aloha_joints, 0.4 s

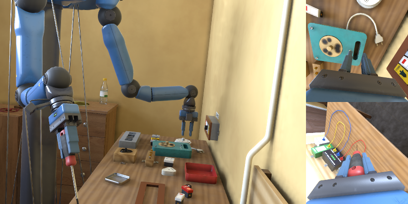R joints 20 0 114 0 -79 -98, 519 -374 223, 54 -20 -82, -81 14 -57, 33. L joints 46 15 82 0 -97 -102, 393 540 111, 0 0 -100, 83 56 0, 29. Torso joints 830. Base. Camera 1152 -935 489, -55 82 -14, 82 57 9
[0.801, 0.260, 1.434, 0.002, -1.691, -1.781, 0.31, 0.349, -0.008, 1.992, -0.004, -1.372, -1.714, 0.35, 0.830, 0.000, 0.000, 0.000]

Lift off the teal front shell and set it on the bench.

[0.802, 0.262, 1.430, 0.003, -1.689, -1.783, 0.31, 0.347, -0.009, 1.994, -0.006, -1.373, -1.713, 0.00, 0.830, 0.000, -0.001, -0.001]
